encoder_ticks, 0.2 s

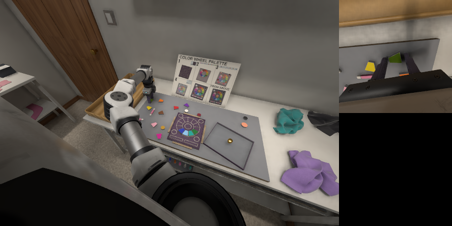R joints -68 96 108 55 75 79 -89, 737 450 795, 0 0 -100, 97 25 0, 47. Torso joints 572. Base. Camera 239 36 1361, 59 30 -75, 46 -89 0
1272,3140,3278,2673,2896,2946,1038,47,572,0,0,2048

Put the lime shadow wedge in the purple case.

1271,3140,3279,2676,2896,2945,1037,27,572,0,0,2048
